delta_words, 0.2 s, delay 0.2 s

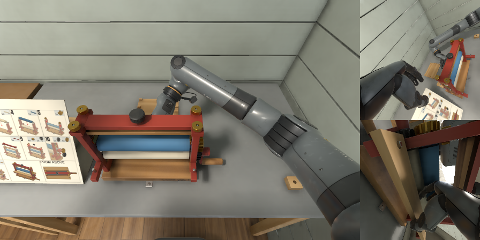R -109 487 354, -69 71 -9, -2 -14 -99, 36, tips 16 11 124, 27 81 125, 6 45 63, -14 43 56. L -351 163 248, 0 100 1, -57 1 -82, 37, tips 17 -20 124, 26 -74 125, 6 -74 125, -13 -40 67. Base. Head 0 50. Camera 611, 0 77 64, 100 0 0

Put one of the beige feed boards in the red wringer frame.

R up 1 tipaway 0 open 6t500496500i500506500m500499509r500498506 L right 0 open 1t501500500i500500500m500500500r500500500 B500500500
